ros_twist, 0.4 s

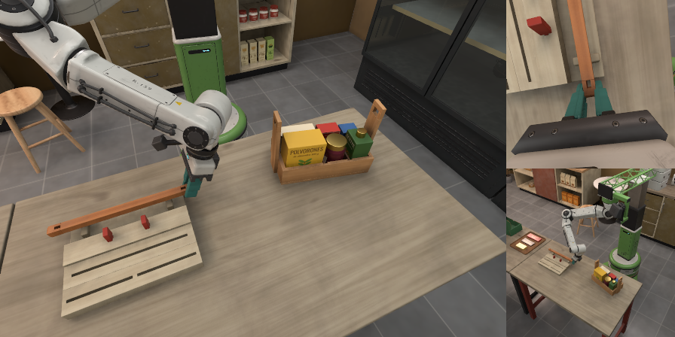R 676 -98 38, 6 -37 -93, -99 -16 0, 19. Base. Camera 1107 -31 571, -64 14 -75, 23 97 -1

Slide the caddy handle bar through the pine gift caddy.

twist: {linear: {x: -0.002, y: -0.011, z: 0.107}, angular: {x: 0.00, y: 0.00, z: 0.43}}
gripper: {position: 0.000}
cmd_vel: {linear: {x: 0.000, y: 0.000}, angular: {z: 0.000}}
